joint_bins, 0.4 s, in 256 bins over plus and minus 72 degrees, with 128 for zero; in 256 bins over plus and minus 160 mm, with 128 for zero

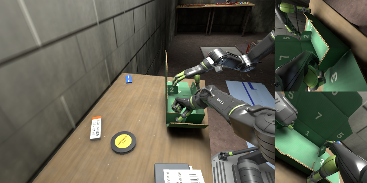R joints 16 28 -34 122 10 -76 35, 454 -123 863, 15 4 -99, 97 18 15, 96, tips 28 -14 122, 21 121 114, 4 124 114, -12 122 112, -29 118 91. L joints 73 40 -106 109 24 -46 11, 496 109 831, 54 31 -79, -29 94 17, 4, tips 16 -30 108, 19 -52 108, 7 -47 63, -10 -43 56, -22 -42 51. Torso joints 443. Base. Camera 472 654 1356, 28 -78 -56, -95 -30 -6

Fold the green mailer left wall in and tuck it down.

128 128 128 128 128 128 128 255 128 130 128 128 128 128 128 128 128 128 128 128 128 128 128 131 129 129 135 131 122 128 72 129 132 127 127 117 128 128 129 134 128 129 133 128 129 130 128 128 128 128
